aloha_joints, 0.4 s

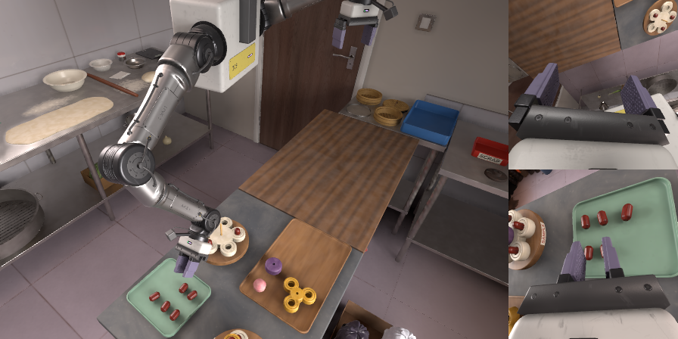R joints 4 69 -73 100 6 -86 -5, 173 -579 891, 0 -81 -59, -96 16 -22, 28. L joints 114 16 -86 96 -66 96 40, 448 -8 1462, 0 -2 -100, -68 -74 2, 94. Torso joints 571. Base. Camera 563 -977 1740, -30 71 -64, 91 41 3
[1.986, 0.286, -1.503, 1.677, -1.150, 1.681, 0.691, 1.00, 0.062, 1.209, -1.273, 1.746, 0.113, -1.496, -0.079, 0.29, 0.571, 0.000, 0.000, 0.000]

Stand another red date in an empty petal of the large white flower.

[1.986, 0.286, -1.503, 1.677, -1.150, 1.681, 0.691, 1.00, 0.106, 1.120, -1.310, 1.597, 0.157, -1.501, -0.320, 0.29, 0.571, 0.000, 0.000, 0.000]
